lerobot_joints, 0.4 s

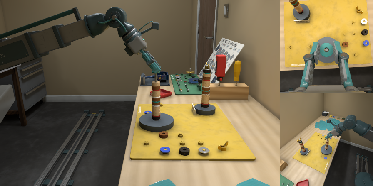R joints 20 106 81 84 0 -69 0, 744 -251 237, 57 -21 -80, -34 -94 0, 29. Torso joints 554. Base. Camera 448 -1092 424, 25 92 -30, 96 -27 -3
{"j1.pos": 19.8, "j2.pos": 106.2, "j3.pos": 81.4, "j4.pos": 83.8, "j5.pos": -0.4, "j6.pos": -69.1, "j7.pos": 0.2, "grip.pos": 31, "t1.pos": 554.4, "forward.pos": 0.0, "left.pos": 0.0, "turn_left.pos": 0.0}

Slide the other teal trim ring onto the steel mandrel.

{"j1.pos": 19.8, "j2.pos": 104.1, "j3.pos": 77.8, "j4.pos": 80.2, "j5.pos": -0.4, "j6.pos": -67.0, "j7.pos": 0.2, "grip.pos": 23, "t1.pos": 554.4, "forward.pos": 0.1, "left.pos": 0.2, "turn_left.pos": 0.0}
